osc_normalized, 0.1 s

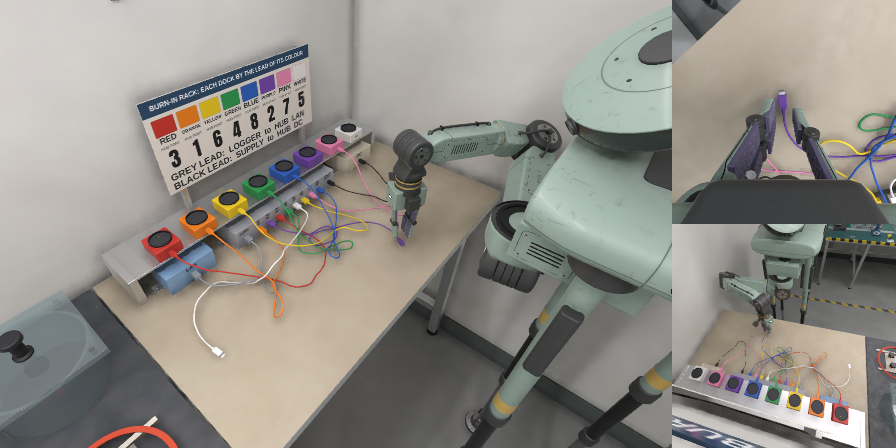R 505 -27 896, 0 0 -100, 53 85 0, 22. Base. Camera 150 638 1582, 49 -56 -67, -76 -66 -1

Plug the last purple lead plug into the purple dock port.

[0.006, -0.007, -0.013, 0.000, 0.000, 0.014, 0.63, 0.000, 0.000, 0.000]
